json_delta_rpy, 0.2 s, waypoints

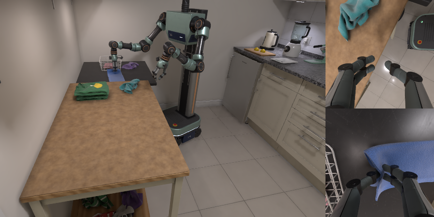R 569 -358 5, 6 10 -99, 32 94 11, 0, tips 0 -5 145, 12 12 146, -12 13 146. L 511 260 119, 20 -24 -95, -98 1 -21, 22, tips 0 20 146, 12 -19 147, -12 -19 147. Base. Camera 1315 1327 632, -55 -67 -50, -79 61 5

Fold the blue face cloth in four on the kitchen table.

{"right": {"position": {"x": 4.3, "y": 11.4, "z": 19.9}, "rotation": {"roll": -2.5, "pitch": -0.4, "yaw": 0.0}, "thumb": {"thumb_x": 0.0, "thumb_y": 25.8, "thumb_z": -17.2}, "index": {"index_x": 0.0, "index_y": -21.5, "index_z": -10.2}, "middle": {"middle_x": 0.0, "middle_y": -20.0, "middle_z": -9.0}}, "left": {"position": {"x": 0.1, "y": 0.3, "z": -0.4}, "rotation": {"roll": -0.1, "pitch": 0.0, "yaw": 0.0}, "thumb": {"thumb_x": 0.0, "thumb_y": 0.4, "thumb_z": 0.1}, "index": {"index_x": 0.0, "index_y": 0.1, "index_z": 0.1}, "middle": {"middle_x": 0.0, "middle_y": -0.7, "middle_z": 0.5}}}
